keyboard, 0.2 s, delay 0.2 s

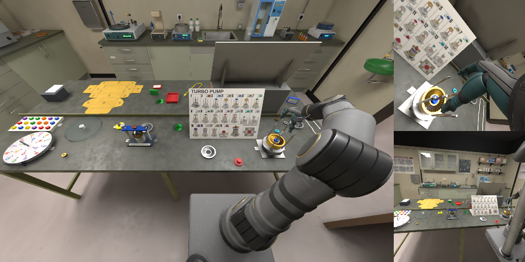R 427 457 435, 0 100 2, -2 -2 100, 79, tips 13 -8 104, 17 80 107, 3 86 105. Base. Head 0 50. Camera 688, 0 77 64, 100 0 0

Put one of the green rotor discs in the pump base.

> a44 f16 w1 q3 x30 thumb 0 9 0 index 0 -8 0 middle 0 -7 0
